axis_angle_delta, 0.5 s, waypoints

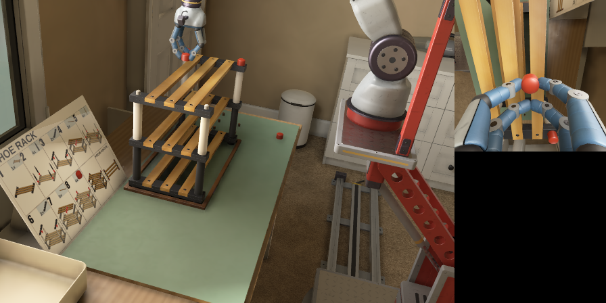R 769 -28 384, 0 -1 -100, 100 0 0, 19, tips 18 -17 146, 18 18 146, -18 6 142, -18 -6 142. Base. Camera 331 1356 855, 17 -86 -49, -96 -25 11

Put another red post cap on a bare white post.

position: 5.0 18.9 0.0; rotation: 0.87 -0.49 0.01 0.3; gripper: 0.4; thumb: 0.0 1.9 -0.8; index: 0.0 -2.6 -1.2; middle: 0.0 -1.2 -0.6; ring: 0.0 1.2 -0.6
base: 0.0 0.0 0.0
